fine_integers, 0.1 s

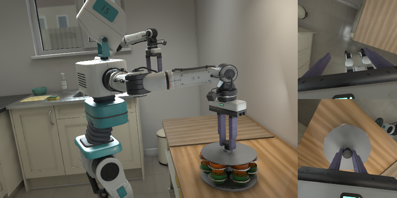R 262 -697 991, 0 0 -100, -5 100 0, 34. L 428 103 1166, 0 0 -100, 0 -100 0, 128. Base. Camera -367 -1338 1373, 44 87 -22, 88 -47 -8
26198,-69725,99097,-729,31394,31,3442,42763,10349,116572,-31414,8,-22,12800,0,0,0

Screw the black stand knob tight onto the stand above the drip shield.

26294,-69760,99109,-166,31414,26,2535,42810,10336,116578,-31415,5,-21,12800,2,4,2
